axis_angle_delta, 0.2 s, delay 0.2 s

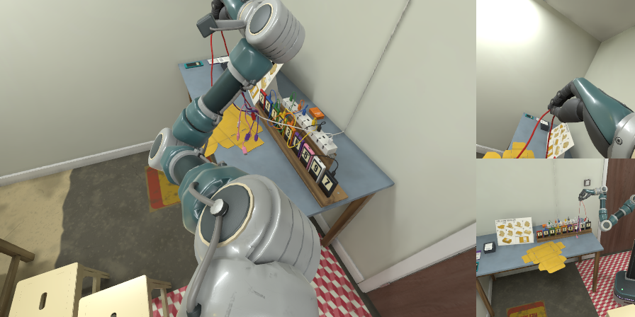R 211 -627 1421, 51 -59 -63, 25 -60 76, 0, tips 13 43 124, 22 45 123, 7 50 126, -10 43 56, -22 41 51. Base. Head -80 49. Camera 66 -83 1591, 12 -65 -76, -98 -18 0

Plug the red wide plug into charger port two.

position: 1.4 0.6 1.2; rotation: 0.53 -0.83 0.14 12.5; thumb: 1.0 4.7 -3.3; index: -0.6 -1.8 -1.1; middle: -0.4 -2.6 -1.8; ring: 0.0 0.0 -0.1; little: 0.1 -0.1 0.0
base: 0.0 0.0 0.0
